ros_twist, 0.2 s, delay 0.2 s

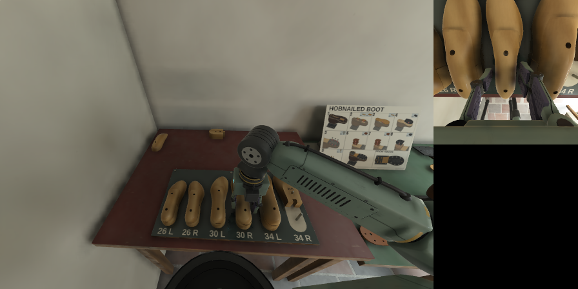R 476 -74 902, 1 0 -100, 0 -100 0, 52. Base. Camera 240 3 1351, 76 3 -65, 4 -100 0

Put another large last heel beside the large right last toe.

twist: {linear: {x: 0.003, y: 0.001, z: 0.055}, angular: {x: 0.00, y: 0.00, z: -0.02}}
gripper: {position: 0.063}
cmd_vel: {linear: {x: 0.000, y: 0.000}, angular: {z: 0.00}}
